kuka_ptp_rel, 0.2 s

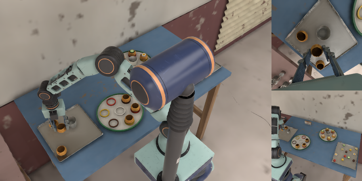R joints -21 48 22 84 -21 52 76, 503 325 81, 1 0 -100, -47 -88 0, 48. Torso joints 380. Base. Camera -346 497 1217, 52 -41 -75, -63 -78 -1

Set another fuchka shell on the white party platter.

PTP_REL {A1 5.04, A2 -3.91, A3 0.70, A4 5.08, A5 0.44, A6 -1.10, A7 -3.43}
GRIP(47.0)
